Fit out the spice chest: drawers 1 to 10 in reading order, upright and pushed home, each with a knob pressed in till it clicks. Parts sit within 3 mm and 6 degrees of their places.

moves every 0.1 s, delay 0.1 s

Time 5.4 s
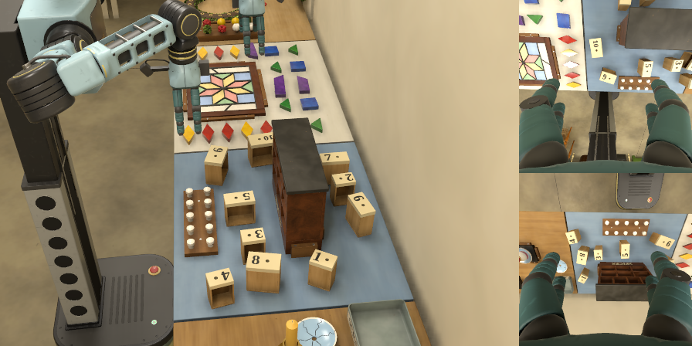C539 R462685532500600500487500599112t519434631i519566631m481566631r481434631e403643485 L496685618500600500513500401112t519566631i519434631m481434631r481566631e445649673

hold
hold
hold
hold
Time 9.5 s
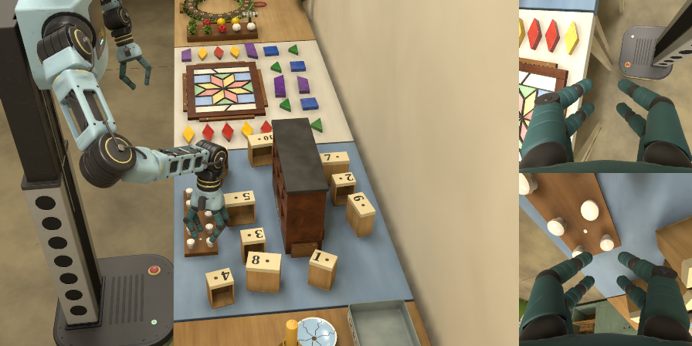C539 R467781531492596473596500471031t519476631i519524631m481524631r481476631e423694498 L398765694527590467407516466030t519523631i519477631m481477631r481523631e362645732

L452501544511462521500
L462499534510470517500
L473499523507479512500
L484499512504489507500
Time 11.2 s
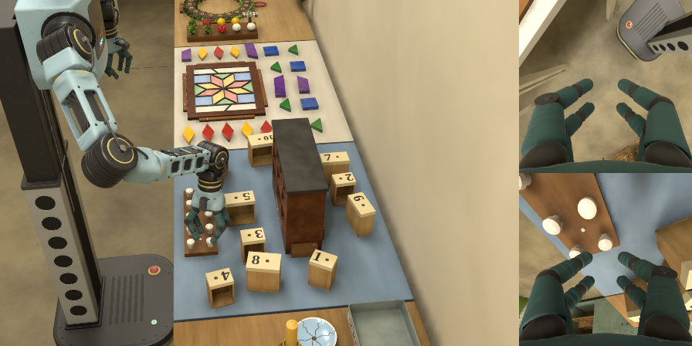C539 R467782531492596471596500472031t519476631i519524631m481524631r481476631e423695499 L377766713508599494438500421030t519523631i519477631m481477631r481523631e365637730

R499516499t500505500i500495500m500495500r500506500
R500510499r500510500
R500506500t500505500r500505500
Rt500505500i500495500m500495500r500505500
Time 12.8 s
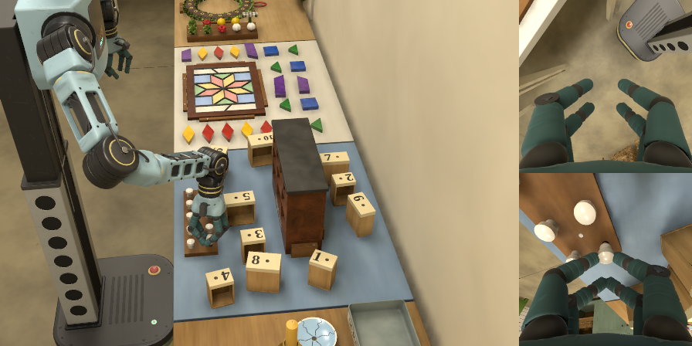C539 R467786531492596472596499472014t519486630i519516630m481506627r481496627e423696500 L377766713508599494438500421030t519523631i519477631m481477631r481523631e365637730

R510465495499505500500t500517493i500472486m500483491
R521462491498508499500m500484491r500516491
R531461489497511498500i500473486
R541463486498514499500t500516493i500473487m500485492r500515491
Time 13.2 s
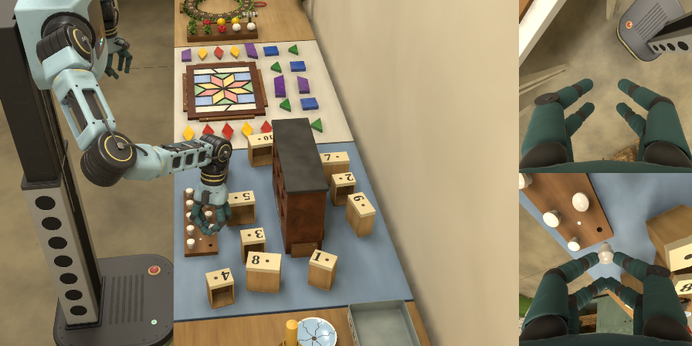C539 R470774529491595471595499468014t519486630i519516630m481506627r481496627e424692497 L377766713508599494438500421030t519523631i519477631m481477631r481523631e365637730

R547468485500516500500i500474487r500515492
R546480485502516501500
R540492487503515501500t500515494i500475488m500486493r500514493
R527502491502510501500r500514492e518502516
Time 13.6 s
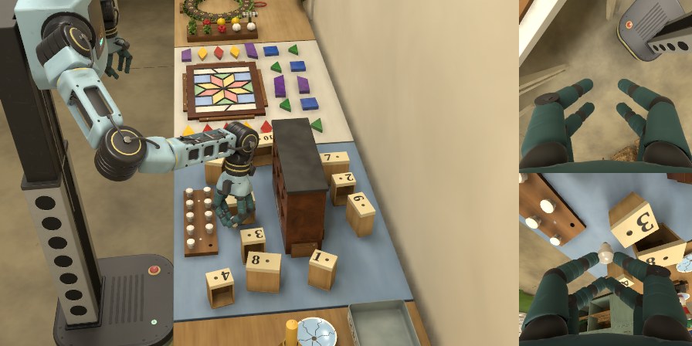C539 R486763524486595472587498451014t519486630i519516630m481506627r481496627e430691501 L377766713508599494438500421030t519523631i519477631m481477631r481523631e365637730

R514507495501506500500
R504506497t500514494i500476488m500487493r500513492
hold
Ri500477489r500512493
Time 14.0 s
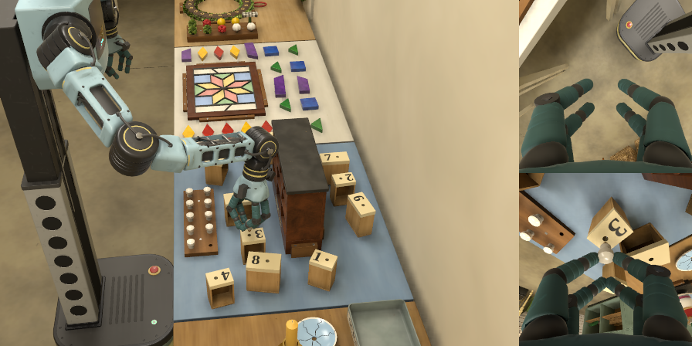C539 R493764522483595476582501443014t519485630i519516630m481506627r481496627e435692505 L377766713508599494438500421030t519523631i519477631m481477631r481523631e365637730

hold
hold
R500504500
R499507501500500499500
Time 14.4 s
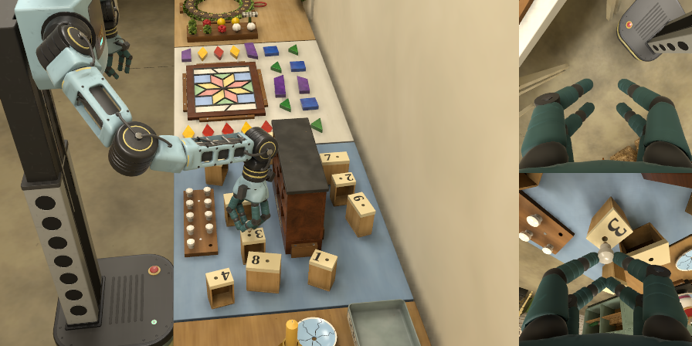C539 R493764522483596476582500443014t519485630i519516630m481506627r481496627e435692505 L377766713508599494438500421030t519523631i519477631m481477631r481523631e365637730

R499509501
R498509500
R499509500500500499500
R499509500
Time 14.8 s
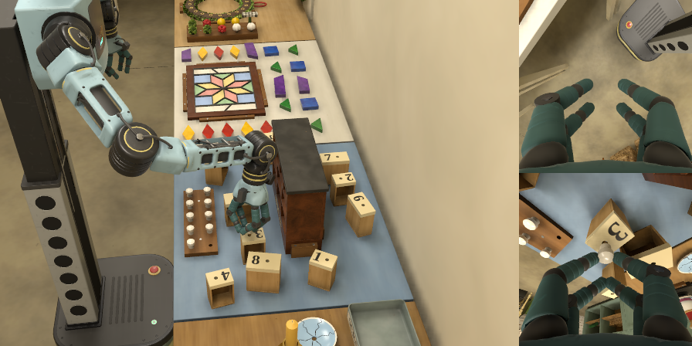C539 R493768522484596476582499443014t519485630i519516630m481506627r481496627e435693506 L377766713508599494438500421030t519523631i519477631m481477631r481523631e365637730

R499506500
hold
hold
hold
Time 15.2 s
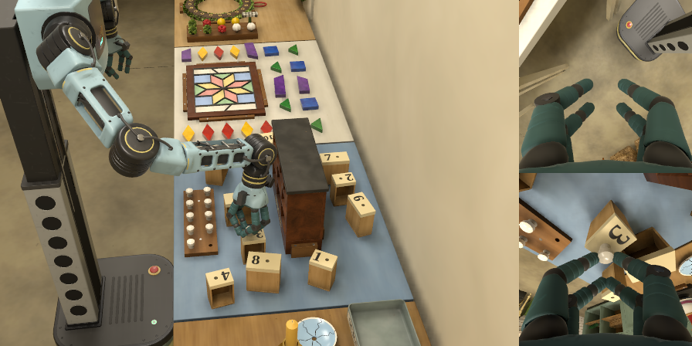C539 R493770522484596476582499443014t519485630i519516630m481506627r481496627e435694506 L377766713508599494438500421030t519523631i519477631m481477631r481523631e365637730

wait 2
R499504499
R498507499
R498509499
R498511499i500476488r500513493
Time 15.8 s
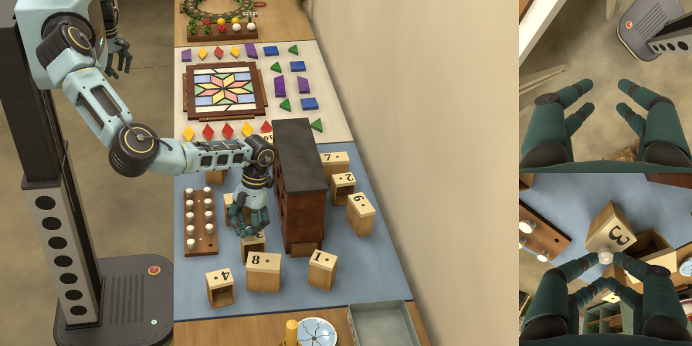C539 R492770522485596476582499443014t518486630i519516630m481506627r481496627e435694506 L377766714508599494438500421030t519523631i519477631m481477631r481523631e365637730

R499512499
R499512499t500515494i500473487m500484491r500515491
Rt500518492i500472486m500482490r500518489
R499509499t500519491i500469484m500480488r500520487
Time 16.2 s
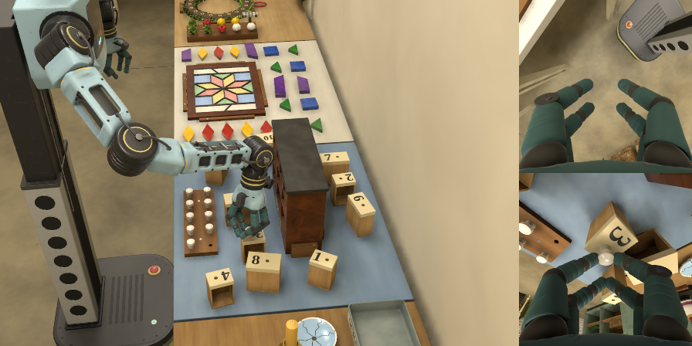C539 R492771522486596476582498443014t518486629i519516630m481506627r481496627e434694507 L376767714508599493438500421030t519523631i519477631m481477631r481523631e365637730

R499504499t501520491 L502499498
R500497499m500480487
R500487499i500468483
R500479499t500520491
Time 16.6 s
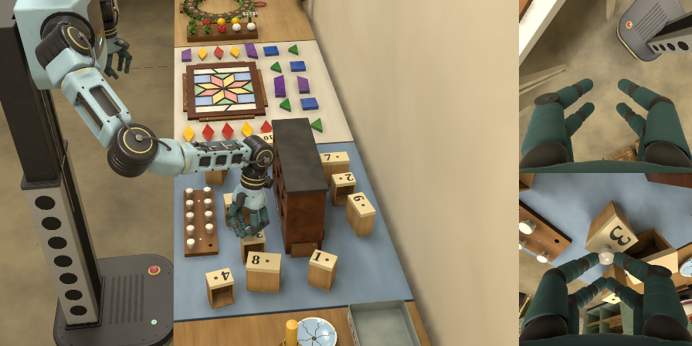C539 R492771522485596476582498443014t519486629i519516630m481506627r481496627e434694506 L377767713508599494438500421030t519523631i519477631m481477631r481523631e365637730

R499480499
Rt499519492i500469484m500481489r500519488
R498495500t500518492i500470485m500482490r500518489
R499498500
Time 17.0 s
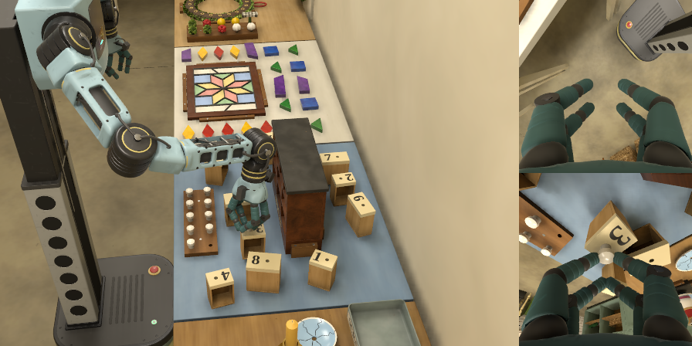C539 R492765522485596476582499443014t518486630i519516630m481506627r481496627e434692504 L377766713508599494438500421030t519523631i519477631m481477631r481523631e365637730

Rt500517492i500472486m500484491r500516490
Rt500516493i500473487m500485492r500515491
R498496500500498498500i500474487m500486492r500514492
R497491501498494495500t500515494i501475488
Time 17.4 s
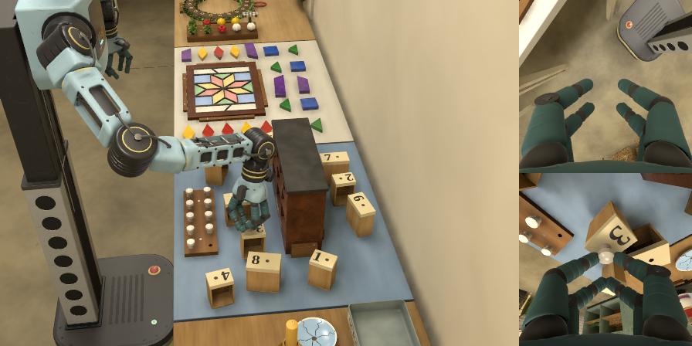C539 R493765522484596476582499443014t519486630i519516631m481506627r481496627e434692505 L377766713508599494438500421030t519523631i519477631m481477631r481523631e365637730

R494487504494489488500m500487493
R490484508488485482500r500513493
R485483513484481477500i501476489
R483483516481479474500
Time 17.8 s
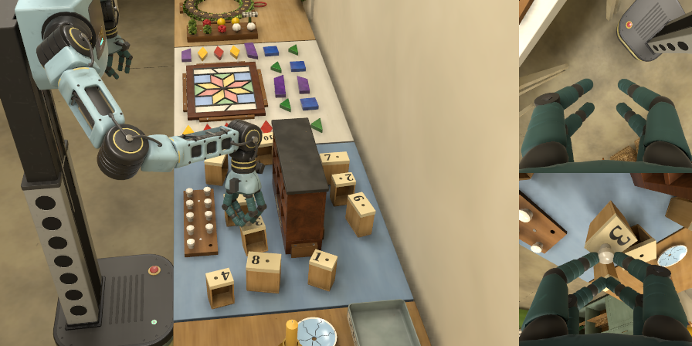C539 R491760524503594466587481455014t519486630i519516631m481506627r481495627e430690500 L377766713508599494438500421030t519523631i519477631m481477631r481523631e365637730

R483483519480477473500t500514494i501477489m500488493r500512493
R483484520479476473500i501477490m500488494
R484484521479474474500i501477490m500489494r500512494
R485485520480473475500i501477490
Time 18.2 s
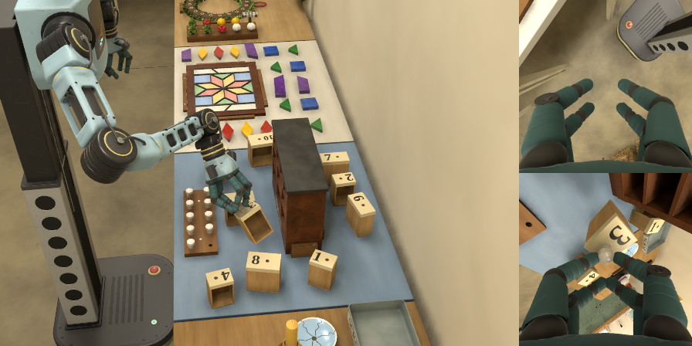C539 R486754530543576451584446489015t519486630i519516631m481506627r481495627e424689495 L377766713508599494438500421030t519523631i519477631m481477631r481523631e365637730

R487486520481472476500
R488487519481472476500
R490489518481473475500e493505499
R492491518482473474500t500513495i501478490r500511494
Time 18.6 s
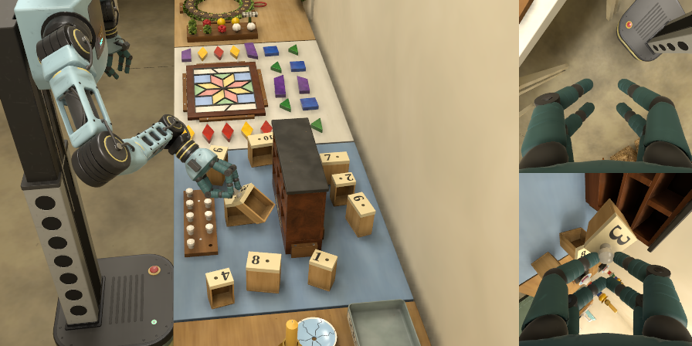C539 R483749537576548457562427528015t519486630i519517631m481506627r481495628e420691494 L377766713508599494438500421030t519523631i519477631m481477631r481523631e365637730

R494495518483475472500i501478490
R496498518483477470500i501478490
R498502517484482469500i501478490m500489495
R501505515485487470500i501478490
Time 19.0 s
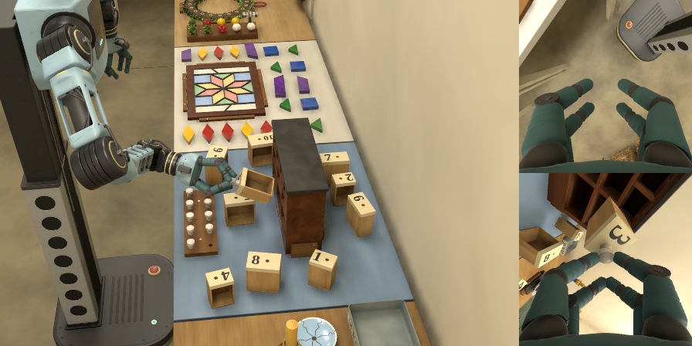C539 R482746543596511476524421557015t519486630i519517631m481506627r481495628e419694496 L377766713508599494438500421030t519523631i519477631m481477631r481523631e365637730

R502506513488491475500i502478490
R503504509490495482500i502478490
R503502504494498489500i502478490r500510494
Ri502479490m500490494
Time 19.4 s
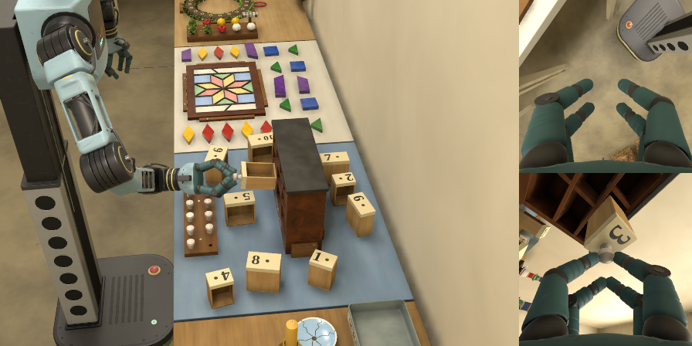C539 R483748548597481486495428569015t519486630i519517631m481507628r481495628e420703503 L377766713508599494438500421030t519523631i519477631m481477631r481523631e365637730

Ri502479491m500490495
Ri502479491r500510495
Ri502478490m500489495
Ri502478490m500489494r500511494
Ri502478490
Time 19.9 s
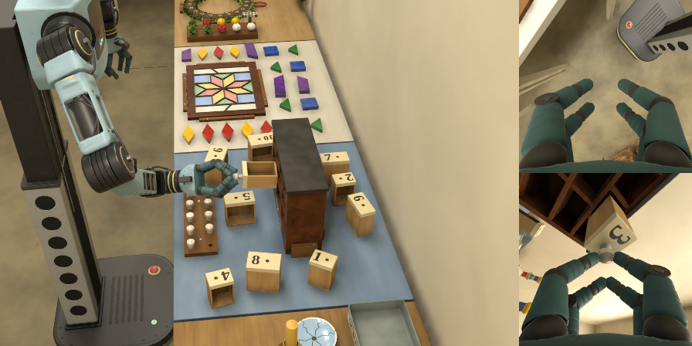C539 R483748548597478487494429570015t519486630i519517631m481506627r481495627e420704504 L377767713508599494438500421030t519523631i519477631m481477631r481523631e365637730

Ri502478490
Ri502478490
Ri502478490
Ri502478490
Ri502478490
Ri502478490
Ri502478490
R500499499i502478490
R503500500498499499500i503478490
R506501501497498498500i503478490
R508501501i503478490
R509501501i503478490
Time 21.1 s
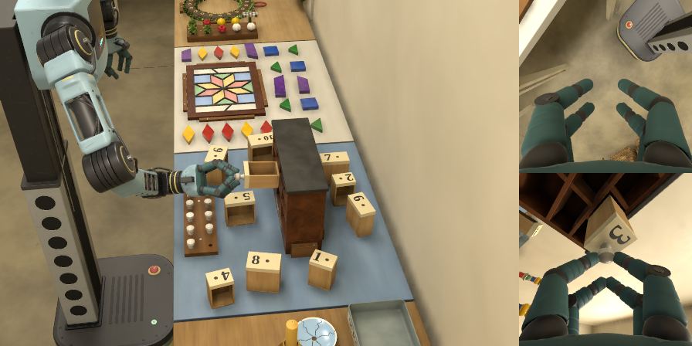C539 R485748548597477488492431572015t519486630i519517631m481506627r481495627e420704505 L377767713508599494438500421030t519523631i519477631m481477631r481523631e365637730

R510500500500499499500i503478490
R510501500500499500500i503478490
R507500500i503478490
Ri503478490
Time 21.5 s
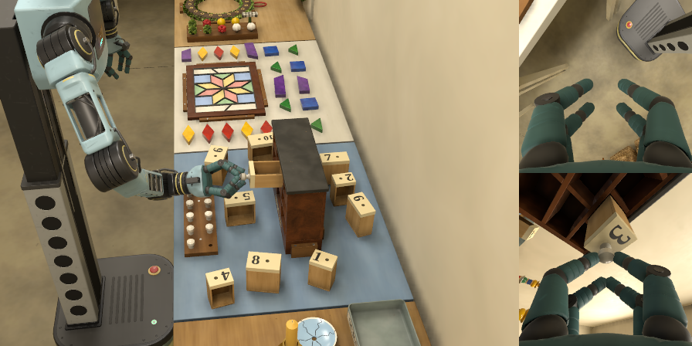C539 R488748549597476490491431572015t519486630i519517631m481506627r481495627e421704506 L377767713508599494438500421030t519523631i519477631m481477631r481523631e365637730

Ri503478490
Ri503478490
Ri503478490
R501500500i503478490
R507501500i503478490
R515503501500499500500t499513495i503478490e508500506
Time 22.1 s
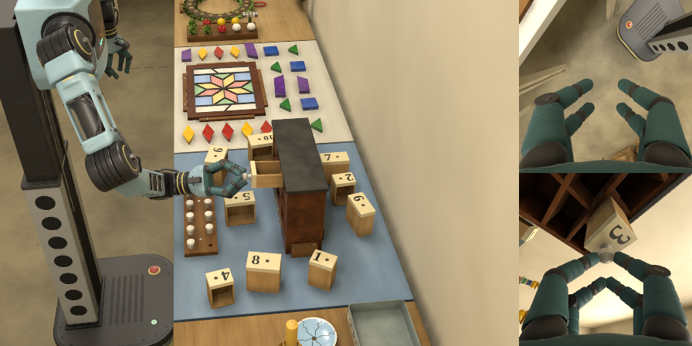C539 R489748549597476490491431572015t519486630i519517631m481506627r481495627e422704506 L377767713508599494438500421030t519523631i519477631m481477631r481523631e365637730

R525504502500498500500i503478490
R532504503i503478490
R535503504500498501500i503478490
R534502504i503478490
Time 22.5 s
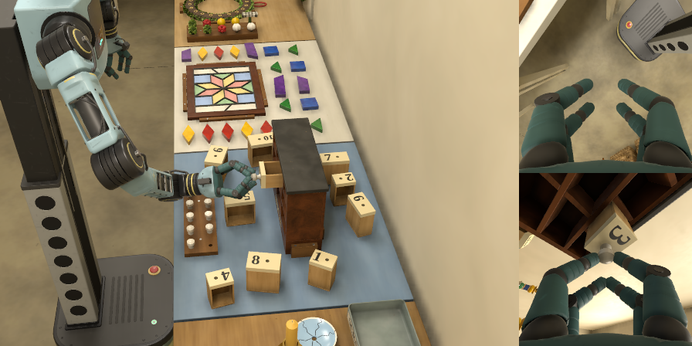C539 R497749550597476491489431572015t518486630i519516631m481506627r481495627e425705508 L377767713508599494438500421030t519523631i519477631m481477631r481523631e365637730

R528500502i503478490m500490495
R521500501t500509497i502484494m500493497r500508497
R514500500t500503499i501495498m500498499r500502499
R508500500t500499500i500501500m500501500r500499500
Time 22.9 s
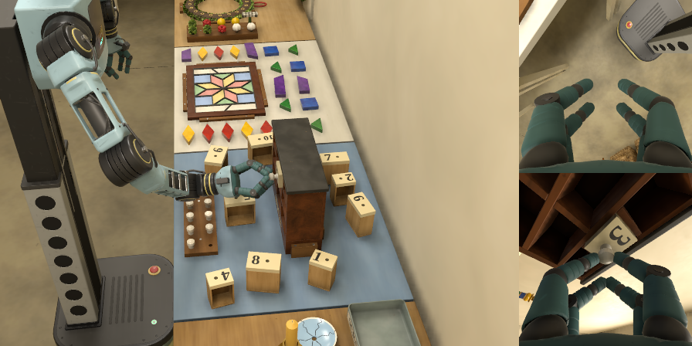C539 R507750551597477492489431572015t518486630i519517631m481507628r481495628e428705512 L377767713508599494438500421030t519523631i519477631m481477631r481523631e365637730

Rt500497500i500503500m500503500r500497500
R501499500t500495500i500505500m500506500r500493500
Rt500491501i500507500m500511502r500487502
Rt500494501i500504500m500511503r500487503
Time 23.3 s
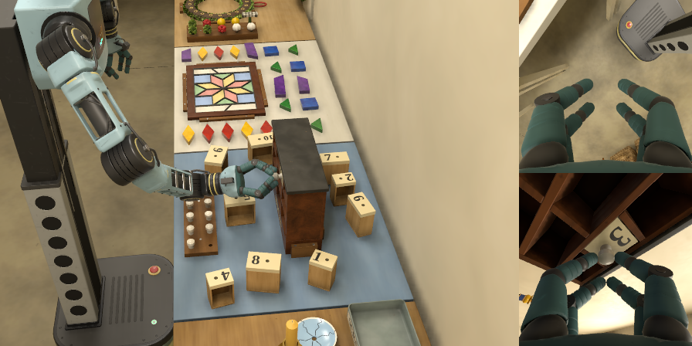C539 R509750551597477492489431572022t518482630i519520631m481510628r481492628e429705513 L377767713508599494438500421030t519523631i519477631m481477631r481523631e365637730

Rm500509502r500490502
R498500499m500506501r500494501
R493500498t501500500
R487500497r500498501
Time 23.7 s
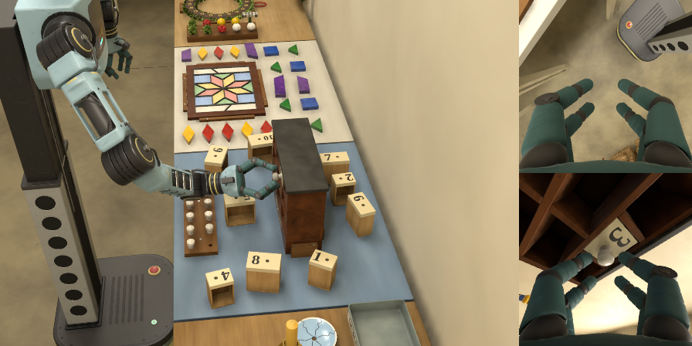C539 R510750551597477492489431572031t518476631i519524631m481521630r481479630e429705513 L377767713508599494438500421030t519523631i519477631m481477631r481523631e365637730

R480500497m500502501
R476500496501501501500
R475500495502502508500e493490483
R475501493504503517500
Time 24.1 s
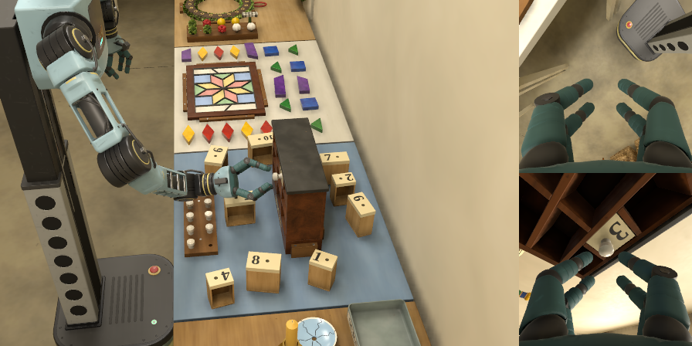C539 R504750550597478492490431572031t519476631i519524631m481523631r481477631e427705510 L377767713508599494438500421030t519523631i519477631m481477631r481523631e365637730

R473502490505505526500
R470505489505507533500
R466507487506509537500
R463511486506509539500
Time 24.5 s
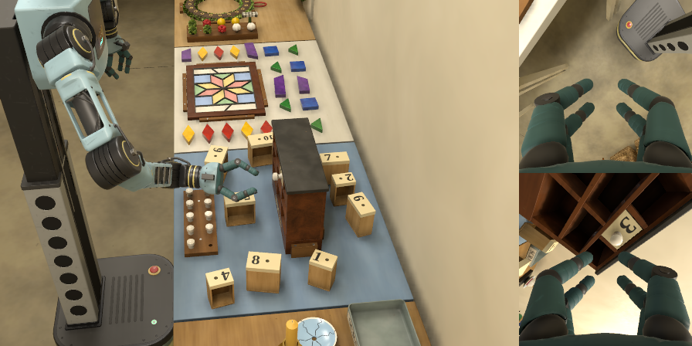C539 R495752547599505486513428568031t519476631i519524631m481524631r481477631e423698501 L377767713508599494438500421030t519523631i519477631m481477631r481523631e365637730

R461515485506509539500
R459519484505509540500
R457524482505508541500
R457529479505507541500e495474486
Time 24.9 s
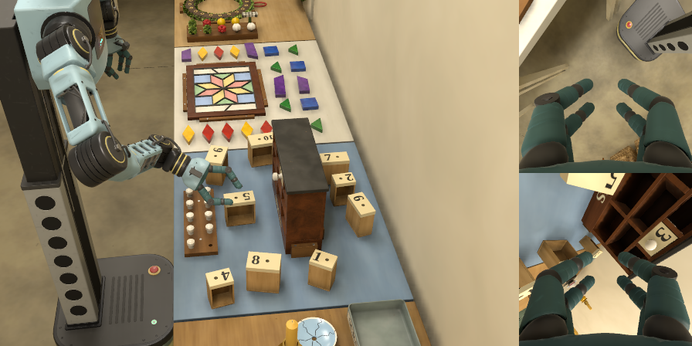C539 R482758542584550478552439560031t519476631i519524631m481524631r481477631e419689493 L377767713508599494438500421030t519523631i519477631m481477631r481523631e365637730

R457534478504506542500e497477489
R459537477503505541500
R464539478502505539500
R471537481501505534500
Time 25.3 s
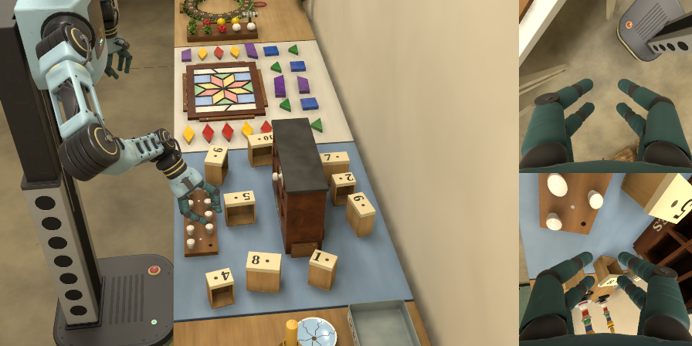C539 R466769535549584476579470553031t519476631i519524631m481524631r481477631e417681489 L377766713508599494438500421030t519523631i519477631m481477631r481523631e365637730

R481530487500504525500
R490522492500503516500
R495513497500502508500
hold
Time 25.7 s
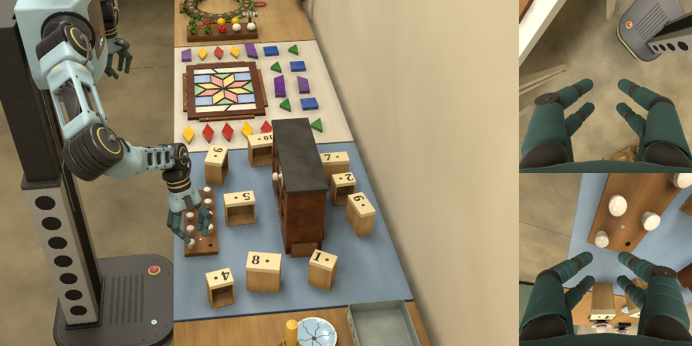C539 R458781530518595475587497549031t519476631i519524631m481524631r481477631e419683490 L377766713508599494438500421030t519523631i519477631m481477631r481523631e365637730

hold
hold
R500501499
R500507499
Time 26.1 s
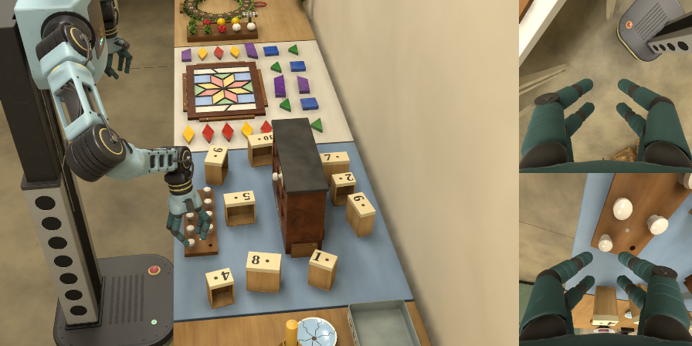C539 R457782530515596474588499548031t519476631i519524631m481524631r481477631e420683491 L377766713508599494438500421030t519523631i519477631m481477631r481523631e365637730

R501514499500500501500
R500517499
R500515499t500505500i500495500m500494500r500506500
R499510500
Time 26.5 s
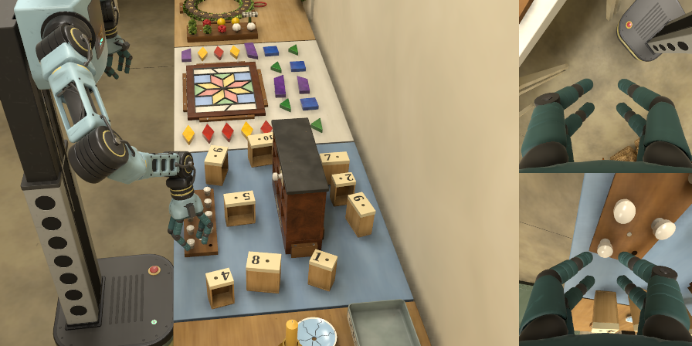C539 R458787529514596474588500548031t519477631i519524631m481524631r481477631e420686492 L377766713508599494438500421030t519523631i519477631m481477631r481523631e365637730

Rt500505500i500495500m500494500r500506500
R499502500t500505500i500495500m500494500r500505500
Rt500505500i500495500
Rt500503499i500495499m500494498r500506498
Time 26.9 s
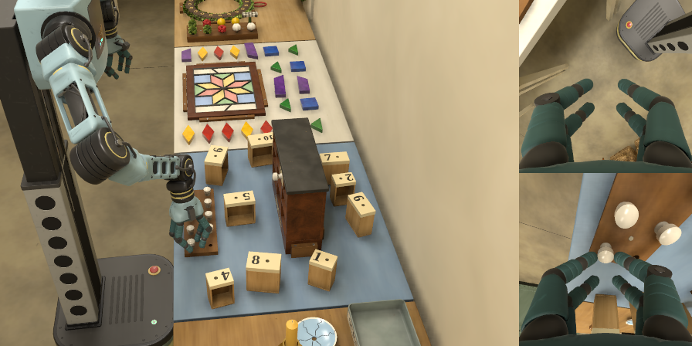C539 R457789529514596474588500548019t519483631i519518631m481516631r481484631e421687493 L377766713508599494438500421030t519523631i519477631m481477631r481523631e365637730

Rt500510495i500484493m500484493r500516493
Rt500516492i500474487m500476487r500524487
Rt500514494i500477489m500482491r500518491
Rt500515494i500476489
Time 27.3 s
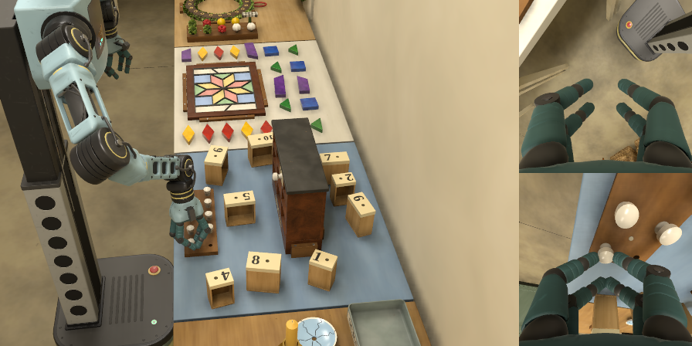C539 R457789529514596474588500548015t519485630i519516631m481506627r481495627e421687493 L377766713508599494438500421030t519523631i519477631m481477631r481523631e365637730

Ri500475488m500485492r500515492
R499494500
R499488500m500486492
R500480500
R500475498500502500500
